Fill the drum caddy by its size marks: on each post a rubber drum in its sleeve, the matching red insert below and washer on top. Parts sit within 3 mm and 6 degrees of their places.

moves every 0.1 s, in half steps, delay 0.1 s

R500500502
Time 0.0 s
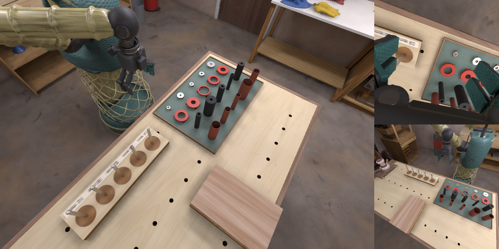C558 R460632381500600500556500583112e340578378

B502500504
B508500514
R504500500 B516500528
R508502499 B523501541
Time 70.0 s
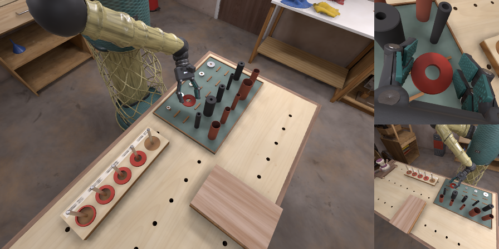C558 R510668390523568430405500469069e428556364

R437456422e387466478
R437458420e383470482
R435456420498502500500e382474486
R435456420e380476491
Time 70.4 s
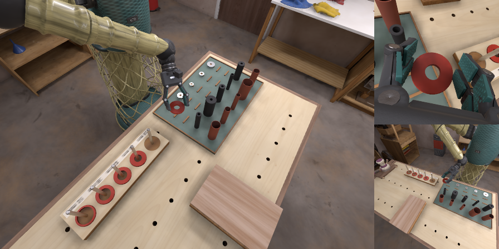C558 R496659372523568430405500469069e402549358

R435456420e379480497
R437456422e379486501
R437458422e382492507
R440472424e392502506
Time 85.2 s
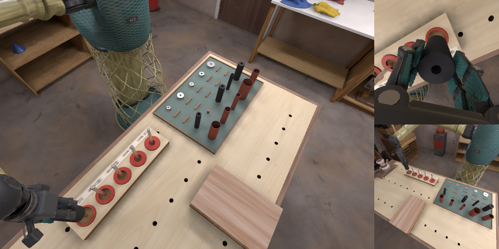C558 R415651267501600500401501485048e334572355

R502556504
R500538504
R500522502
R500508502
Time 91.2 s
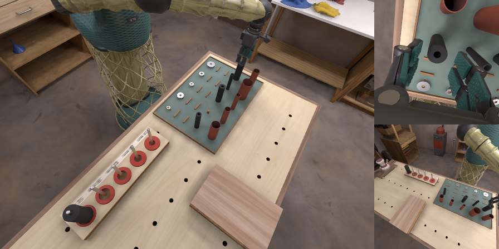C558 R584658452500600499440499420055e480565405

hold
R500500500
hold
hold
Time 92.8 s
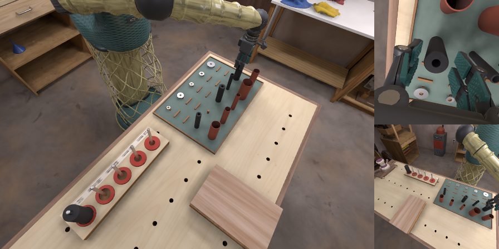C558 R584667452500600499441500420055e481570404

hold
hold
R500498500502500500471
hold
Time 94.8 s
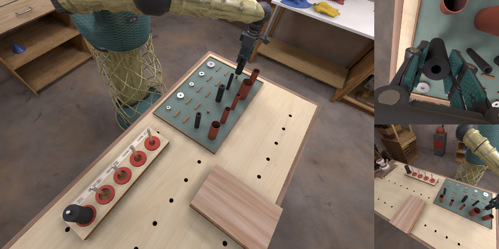C558 R584658452500600500440500420034e479566404

R484422484500504500500e474460485
R470412467500506500500e459448474
R455420453500508500500e446448462
R441436438500510502500e434454451
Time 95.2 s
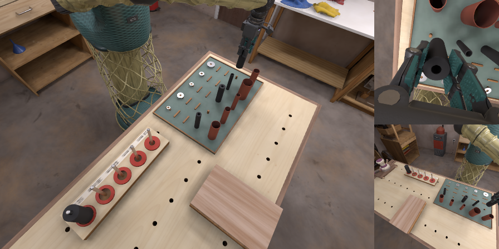C558 R579641447501600500437500422034e473556400

R432452427500510502500e428462443
R429470423502508502500e423472440
R427482421500506502500e421478440
R425490420500506502500e419484442
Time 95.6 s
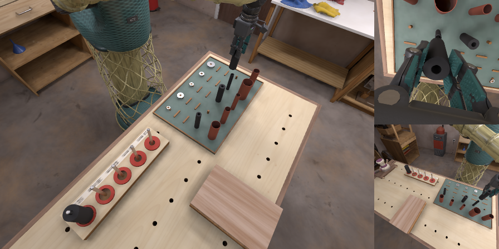C558 R564632431501600500432501427034e457548388

R425494420500506500500e418488444
R423498418500508500500e416492447
R423498418500508502500e416494451
R425496420500506502500e417496455
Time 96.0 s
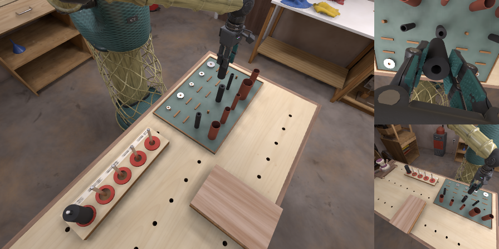C558 R547631413501600500428501430034e439545375

R425496420500506502500e415496459
R423498420500506502500e414498463
R425496422500506502500e416502467
R427496421500506500500e416504469
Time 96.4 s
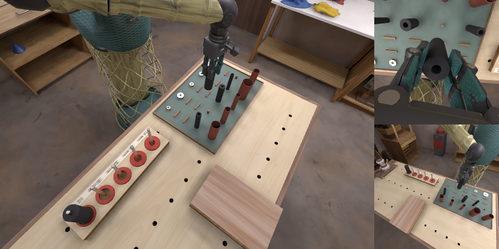C558 R530630395501600500425501434034e419544366

R425498422500506500500e414506471
R425496422500508502500e415508475
R425496422500506502500e417508481
R427496419498506500500e416508483
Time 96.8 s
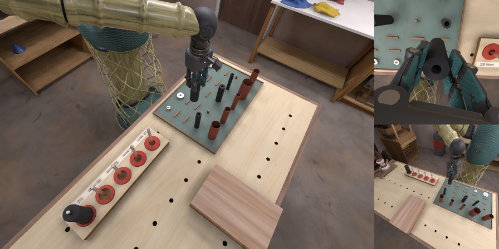C558 R514630377501600501422501438034e400545359

R427494421498506500500e418510485
R425496422500506502500e420512488
R425498422500506502500e423514492
R427496421500508500500e423516494
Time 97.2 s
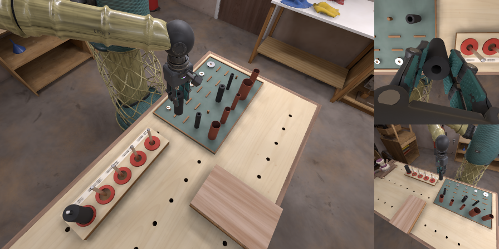C558 R497629359501600501419501441034e381548356

R427494421500508500500e425516496
R425496422498506502500e429516497
R427496421498506502500e434518499
R427496421500506500500e436518501
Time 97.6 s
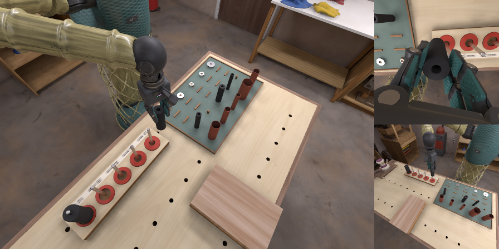C558 R480628341501600500416501446034e364552354

R427496421500506500500e438520503
R425496423498506502500e444518504
R425496422498506502500e446518506
R427494421500506500500e450516507
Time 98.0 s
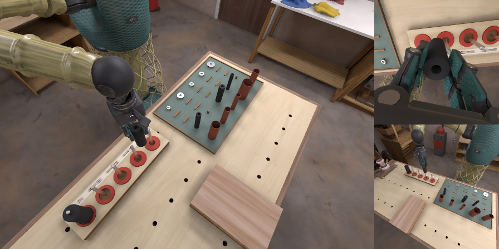C558 R464628323501600501414501450034e350557355

R427494421500508500500e454516507
R427494421498506500500e458516506
R427496421498506502500e464516506
R427496423498506502500e468516505
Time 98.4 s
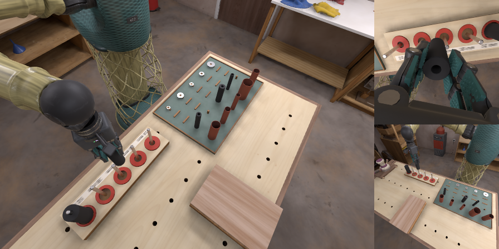C558 R447627305501600501411502454034e339561356

R430496425498506500500e472514505
R437500434500506500500e478510504
R450502447500506500500e488508501
R470508467498504502500e494510499
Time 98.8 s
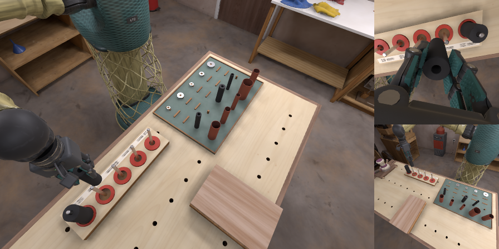C558 R432627289502600501409502458034e333564357

R489514487498502502500
R496512496
R498506500
hold
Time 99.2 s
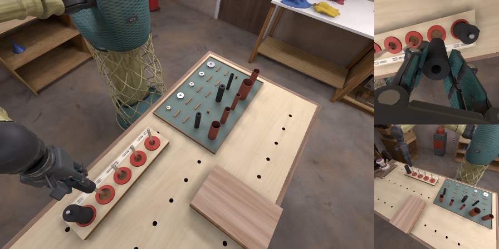C558 R428630285501600501409501460034e332566357

R504498504
hold
hold
hold
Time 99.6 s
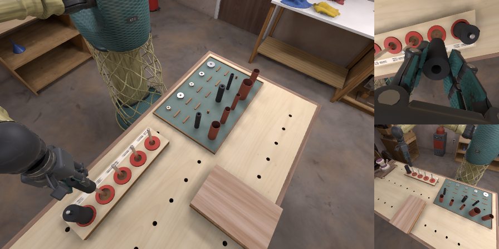C558 R429630286501600501409501460034e332566357

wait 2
R502496504
R503496506
hold
R500498502
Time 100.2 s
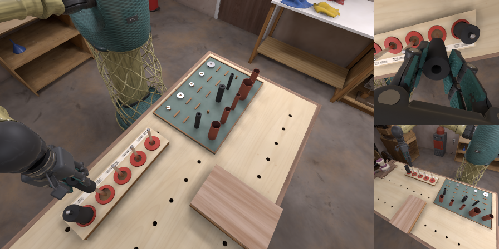C558 R429630286501600500409501460034e332566357

hold
R500502502
R500506502
R500512502
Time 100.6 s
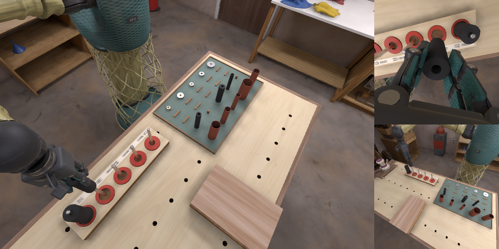C558 R429630286501600501409501460034e332566357

R500514502
R500520502
R500530504
R500548504
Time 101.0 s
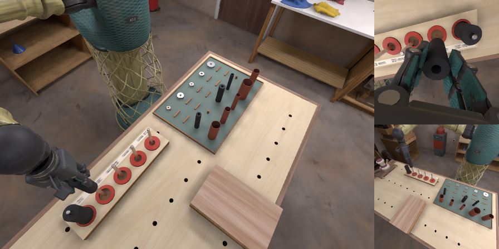C558 R429634286501600501409501460034e332567357

R500566502e499526494
R500578500e501532492
R500584502
R500580502
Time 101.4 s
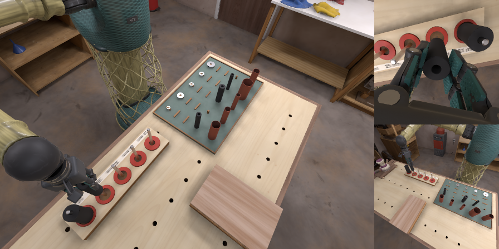C558 R429648286501600501409501460034e332572355

R500566502
R500550502
R500530502
R500516502
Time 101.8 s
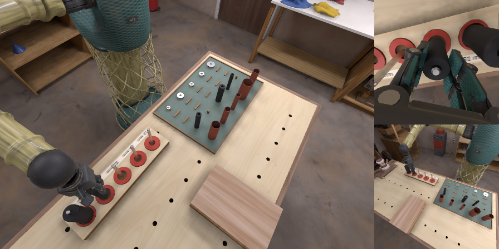C558 R429664286501600501409501460034e334576354

hold
hold
R500500502500500500510
hold
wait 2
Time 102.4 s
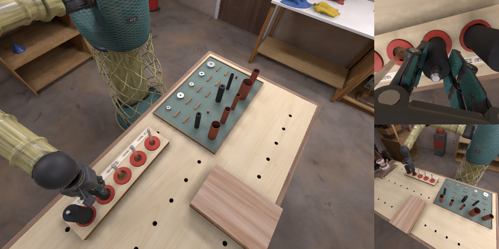C558 R429666286501600500409501460034e334577354

hold
hold
R502496502
R502486502
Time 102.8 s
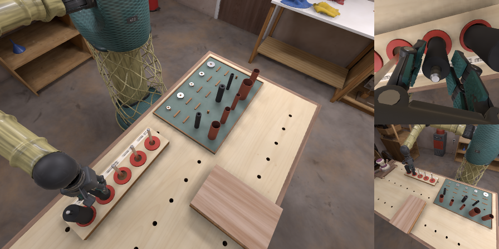C558 R428666286501600500409501460045e334577354

R502472502e492500503
R500446502
R502424504
R525428524500498500500
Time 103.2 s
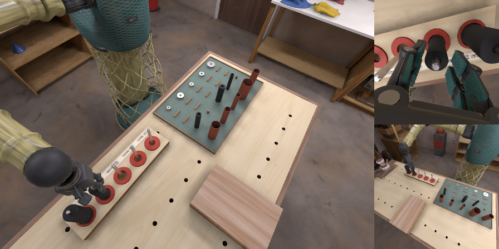C558 R428657286501600500409501460045e332575354

R549448547500492500505
R567474565500490500500e520482498
R572492573500492500500e529488493
R574502575500492502500e535488492
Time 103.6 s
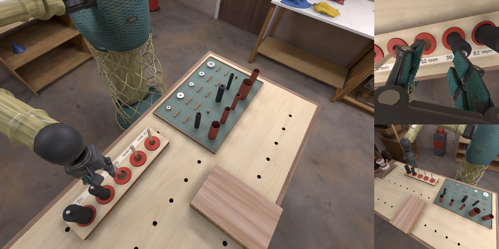C558 R440648297501600500411501455050e335570355

R577502578500492500500e541486492
R579502578500492500500e545486491
R579500578500490500500e551484490
R579502580502490500500e557486490
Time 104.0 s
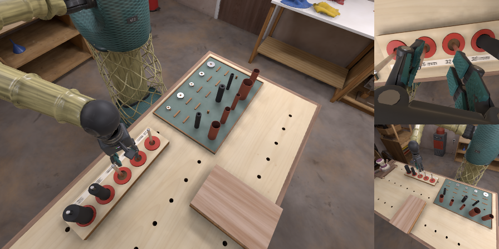C558 R457649314500600499414500449050e344567353

R579502578502492500500e557486492
R579502576500492498500e562484493
R579502578500490498500e564484495
R577500578502490500500e568486497
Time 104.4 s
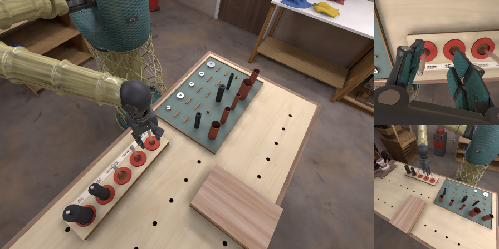C558 R474649331501600499418500443050e357563351

R577502578502492500500e572488498
R579502578500492500500e574488500
R577502576500492500500e575488502
R577502578500490498500e577490504
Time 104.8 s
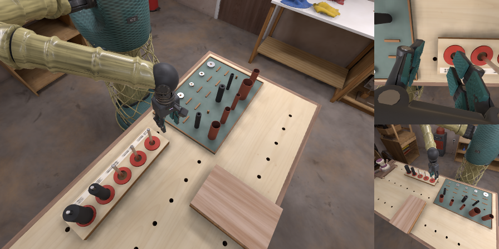C558 R491650348500600500422500438050e373560351

R579500578500490498500e579490508
R577502576500492500500e582490511
R577502578502492500500e584496513
R577502576502492500500e582498515
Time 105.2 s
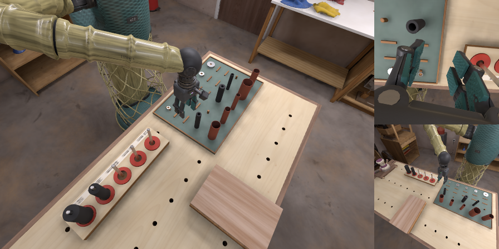C558 R508650366500600500426500433050e392557353

R577502576500492500500e585498519
R577502576500490498500e587498523
R577502578500490498500e585500525
R577502576500492498500e586502529
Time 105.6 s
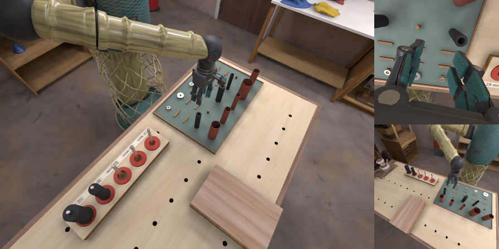C558 R525651383500600500431500428050e411556357

R577502576500492500500e586504533
R577500576500490500500e584506535
R575504577500490498500e580508538
R566518567500492498500e574516534
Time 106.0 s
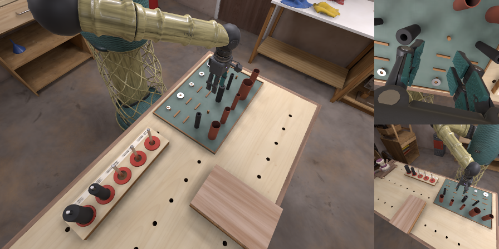C558 R543651400500600500436499423050e431557365

R554532555500492498500e566520531
R534534533500494498500e542522518
R513530513500496500500
R500518502
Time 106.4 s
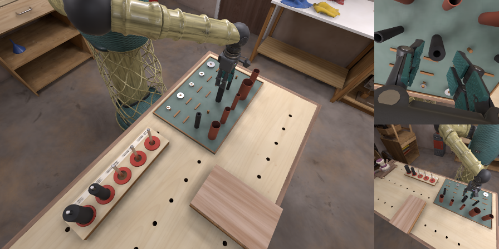C558 R553658410500600499440499420050e445561372

hold
R500498500
hold
hold
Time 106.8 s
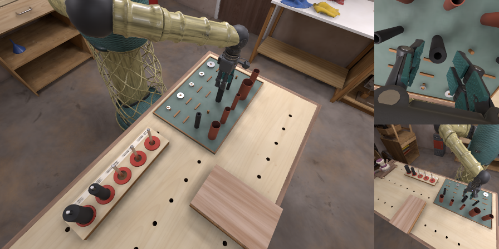C558 R553659410500600500441500419050e446563372

hold
R498500498
R498500496
hold
hold
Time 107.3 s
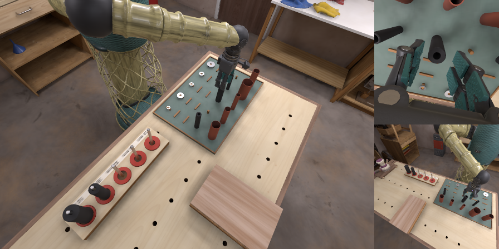C558 R553659410500600500441500419050e446563371

hold
R502510500500500498500
R502522500
R500536502
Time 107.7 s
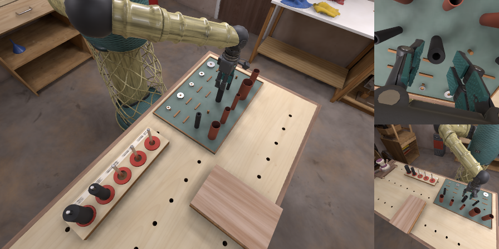C558 R553660410500600499441500419050e446563371

R500544502e510526497
R500538502
R500524500
R500510500
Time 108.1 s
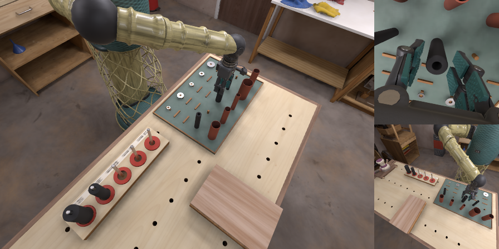C558 R553669410500600500441500419050e447567371

hold
R500500502
R500500502500500500470
hold
